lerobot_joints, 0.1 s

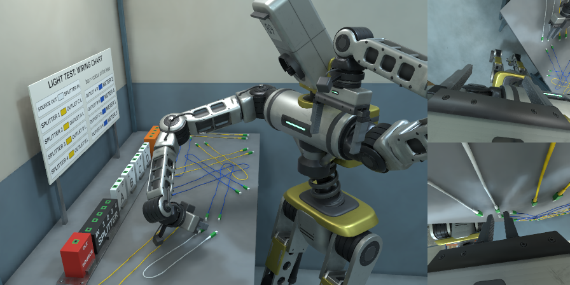R joints 78 22 -109 76 -65 105 -144, 332 -156 29, -73 -24 -64, 31 -95 0, 22. L joints 152 57 -82 135 -27 100 -92, 158 176 387, 8 -5 -100, -1 -100 5, 110. Torso joints 449. Base. Camera 792 742 726, -46 -80 -39, -86 51 -3
{"right_j1.pos": 78.1, "right_j2.pos": 21.6, "right_j3.pos": -109.1, "right_j4.pos": 75.6, "right_j5.pos": -65.4, "right_j6.pos": 105.4, "right_j7.pos": -143.9, "right_grip.pos": 20, "left_j1.pos": 152.2, "left_j2.pos": 57.5, "left_j3.pos": -82.3, "left_j4.pos": 135.0, "left_j5.pos": -26.6, "left_j6.pos": 100.3, "left_j7.pos": -92.1, "left_grip.pos": 100, "t1.pos": 448.8, "forward.pos": 0.0, "left.pos": 0.0, "turn_left.pos": 0.0}

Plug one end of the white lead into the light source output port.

{"right_j1.pos": 77.4, "right_j2.pos": 21.0, "right_j3.pos": -109.9, "right_j4.pos": 74.5, "right_j5.pos": -65.8, "right_j6.pos": 104.5, "right_j7.pos": -144.8, "right_grip.pos": 20, "left_j1.pos": 152.2, "left_j2.pos": 57.5, "left_j3.pos": -82.3, "left_j4.pos": 135.1, "left_j5.pos": -26.6, "left_j6.pos": 100.2, "left_j7.pos": -92.1, "left_grip.pos": 100, "t1.pos": 448.7, "forward.pos": 0.0, "left.pos": 0.0, "turn_left.pos": 0.0}
